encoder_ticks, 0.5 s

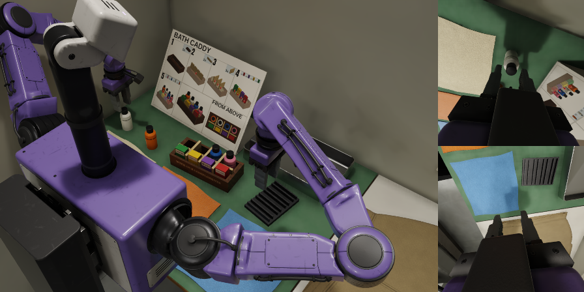R joints 111 65 93 131 -25 -125 21, 357 -206 272, 0 0 -100, 100 1 0, 39. L joints 156 46 -9 106 114 57 -92, 444 448 113, 0 0 -100, 99 11 0, 38. Torso joints 720. Base. Camera -251 -552 1062, 55 45 -70, 63 -78 0
3310,2793,3101,3539,1763,623,2289,39,3827,2572,1948,3251,3342,2699,1000,38,720,0,0,2048

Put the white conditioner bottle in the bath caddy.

3311,2794,3102,3540,1763,623,2290,39,3763,2582,1973,3236,3328,2665,1029,38,720,0,0,2048
